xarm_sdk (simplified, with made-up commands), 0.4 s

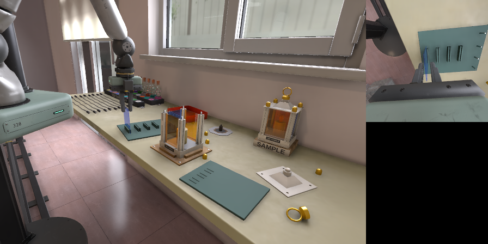R 320 255 840, 0 0 -100, 69 72 0, 17. Base. Camera 715 -400 1052, -23 91 -33, 96 26 5
arm.set_servo_cartesian([320.0, 254.7, 840.0, -179.7, 0.1, 136.1])
arm.set_gripper_position(131)
base.move(0.0, 0.0, 0.0)

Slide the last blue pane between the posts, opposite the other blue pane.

arm.set_servo_cartesian([320.0, 254.8, 838.3, -179.8, 0.1, 136.1])
arm.set_gripper_position(107)
base.move(-0.1, 0.1, 0.0)
